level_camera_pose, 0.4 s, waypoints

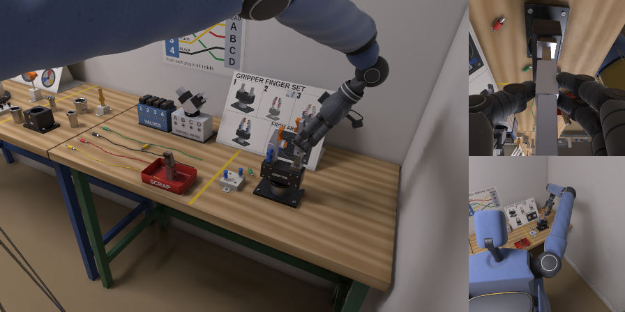R 226 456 813, -46 87 18, -42 -3 -91, 21, tips 0 -23 176, 15 20 178, -15 21 178. Base. Camera 673, 3 54 84, 100 -5 0
R556614453454587518458497409021t500500500i500500500m500500500 B500500500

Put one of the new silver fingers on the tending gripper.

R557620453454587518458497409006t500518493i500483494m500484494
